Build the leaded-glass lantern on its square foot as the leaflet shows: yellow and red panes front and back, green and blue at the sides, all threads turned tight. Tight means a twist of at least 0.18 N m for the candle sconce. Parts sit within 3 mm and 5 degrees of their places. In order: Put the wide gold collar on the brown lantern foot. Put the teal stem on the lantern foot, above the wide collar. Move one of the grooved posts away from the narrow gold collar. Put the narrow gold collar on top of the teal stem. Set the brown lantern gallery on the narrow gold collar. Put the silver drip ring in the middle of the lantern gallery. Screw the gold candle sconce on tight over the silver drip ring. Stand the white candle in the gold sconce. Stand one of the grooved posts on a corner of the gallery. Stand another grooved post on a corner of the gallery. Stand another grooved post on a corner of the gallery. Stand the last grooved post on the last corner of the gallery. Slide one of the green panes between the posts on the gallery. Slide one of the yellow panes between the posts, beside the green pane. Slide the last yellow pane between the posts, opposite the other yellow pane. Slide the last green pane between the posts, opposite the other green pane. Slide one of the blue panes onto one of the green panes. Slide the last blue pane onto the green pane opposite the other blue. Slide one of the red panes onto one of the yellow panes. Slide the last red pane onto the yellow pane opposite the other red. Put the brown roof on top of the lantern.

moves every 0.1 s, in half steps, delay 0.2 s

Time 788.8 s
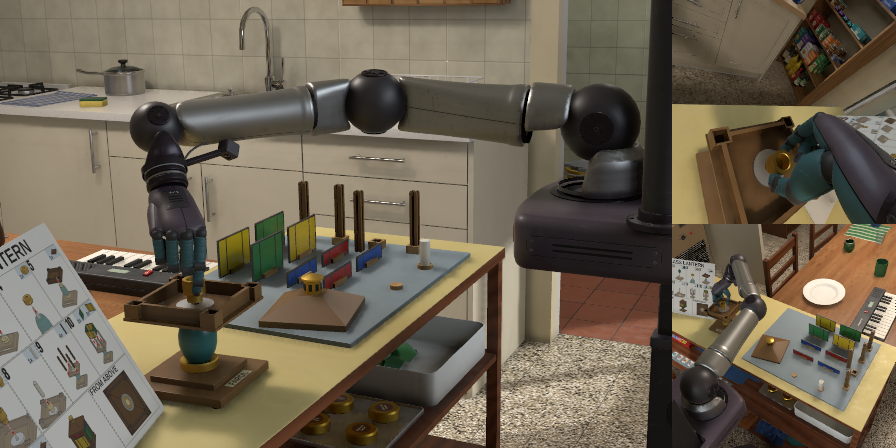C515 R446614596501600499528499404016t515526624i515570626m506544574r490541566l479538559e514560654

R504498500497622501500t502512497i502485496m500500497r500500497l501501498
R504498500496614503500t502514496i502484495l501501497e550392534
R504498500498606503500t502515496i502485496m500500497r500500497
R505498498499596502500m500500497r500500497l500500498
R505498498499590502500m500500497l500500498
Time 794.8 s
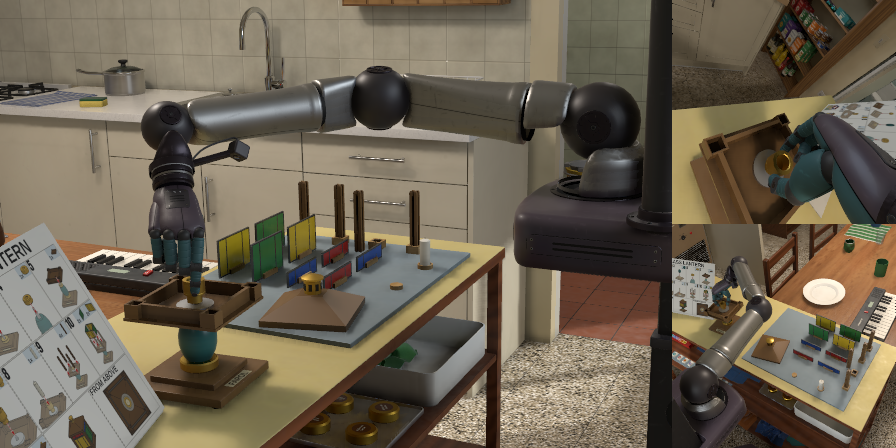C515 R446614596501600499518498402016t515525624i515569626m507543574r490540566l479539560e517559660

R503498502500608500500t501509498i501489497m500500498r500501498l500500498
R504498500499612502500t502514496i502483495m500500497r500500497
R504496500499606502500m500500497l501500497e541374504
R504498500499598502500t502515496m500500497r500500497
R504498500499592502500m500500497r500500497l501501497
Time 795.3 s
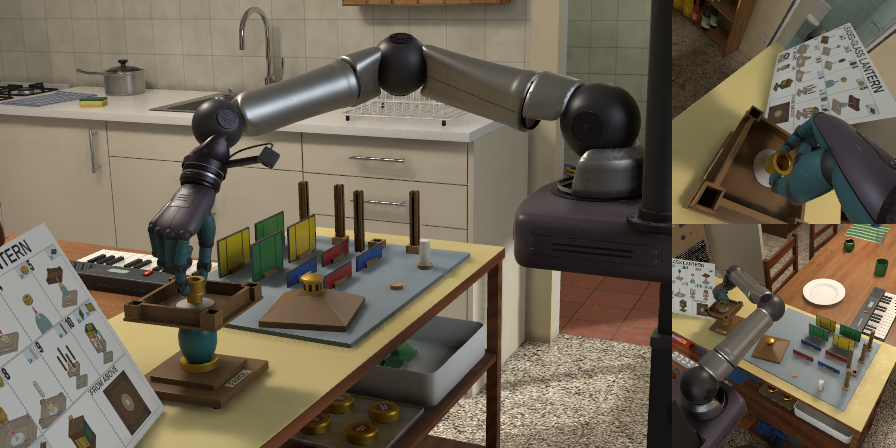C515 R446614596500600499449500414014t514526624i515568625m507544572r490540564l479539558e526548673

R504498500499588502500m500500497r500500497
R504498500501586503500m500500497r500500497l500500498
R503498502502584501500m500500497r500500497l500500498e518388318
R503496502502584501500
R501496503501592503500t504513497m500500497r500501498l500501498
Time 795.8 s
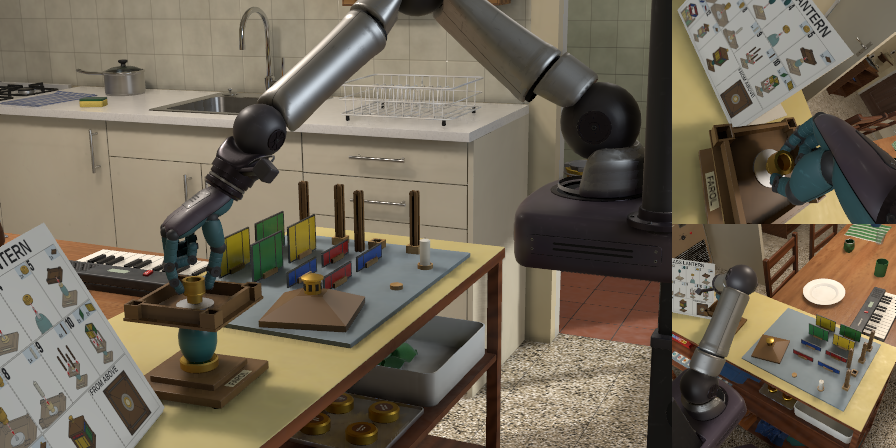C515 R446615596500600499406499467014t514527624i515568625m507544567r490540560l479540554e531515653

R501496503501606503500e504484365
R502496501502618501500
R500496500502624501500t501514497m500501498r499501499l500501499
R500496500503626502500
R502496501504628500500
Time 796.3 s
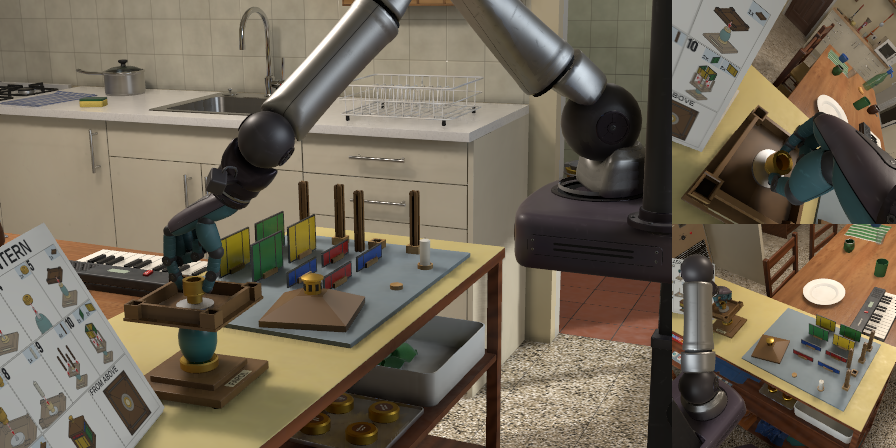C515 R446614597499600499409500542014t516526624i515567625m507544564r490541558l479541552e534505621

R503496499503628499500t502516496i502487497r500501499e449584435
R503496499503628499500
R503498499503608499500
R504498500503566499500
R504496500500528500500
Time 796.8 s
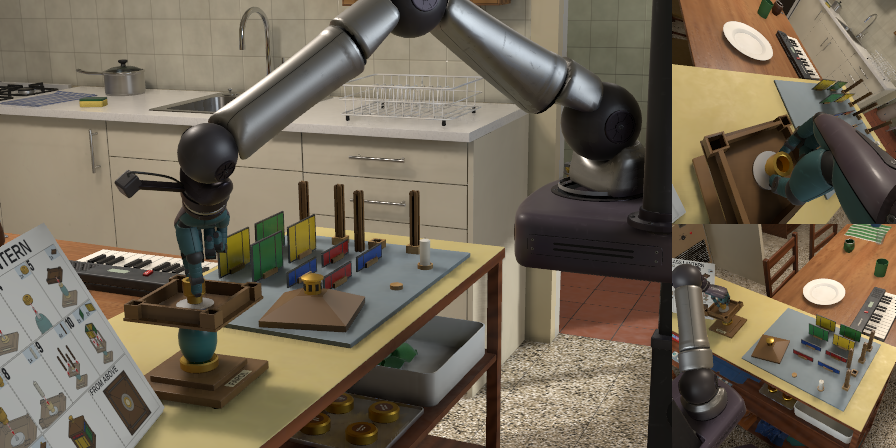C515 R446614597499600501483499599016t513525624i515566625m507545563r490542556l478542551e525519606

R504496500
hold
hold
R502498501500492500500t502509498i501492498
R502498501500482500500t500501500i500499500
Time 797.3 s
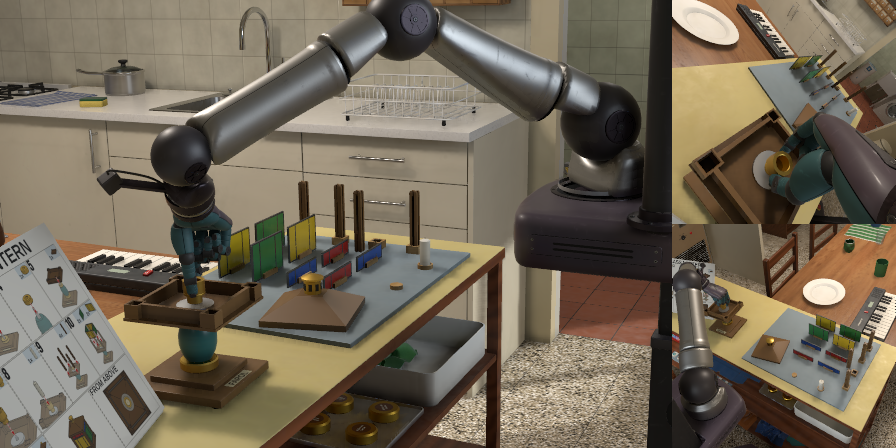C515 R446614596499600501503499600015t514526624i515567625m507545563r490542556l478542551e522526603

R502496501500460500500t500498500i500502500
R502496501500438500500t499496500i500504500
R503498502500410500500t499496500e535432535
R503498502500390500500t500497500
R504498500500378500500t500499500i500502500m500500501r500500501l500500501
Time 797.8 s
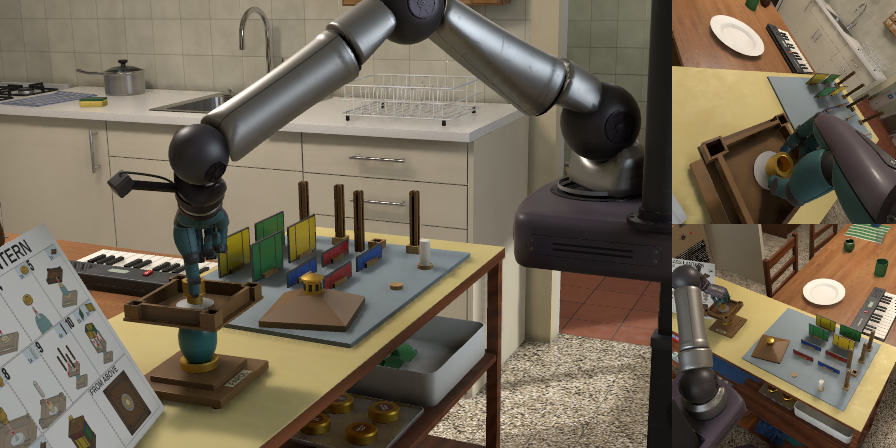C515 R446614597499600501476499597020t514522624i515570625m507545563r490542556l478542551e524521604

R504498500499374502500m500499504r500499502l500499502
R505498498499372502500t501500500m500499507r500497503l500498504e533450580
R507498499499374502500r500498503l500500503
R506498501500386500500m499500505r500498503l500500503
R504498500497400501500t500501500m499500504r500501504l500500503
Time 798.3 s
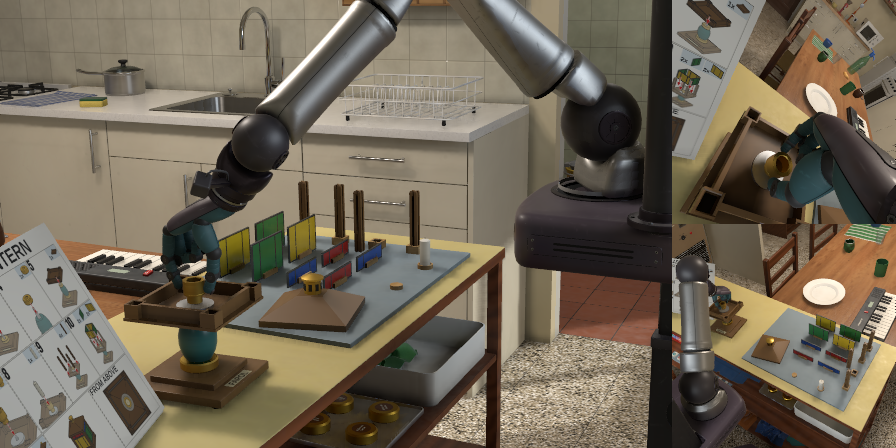C515 R446614597499600501408499538022t514521624i515572625m507544568r490540559l478540554e533506617

R503498499497410501500m499500504r500501504
R502498501497414501500m500500502r500501503
R499496502497418501500m500500502r500500502l501500501
R498494503497418501500r500500502l501500501e482644677
R498492503497414501500
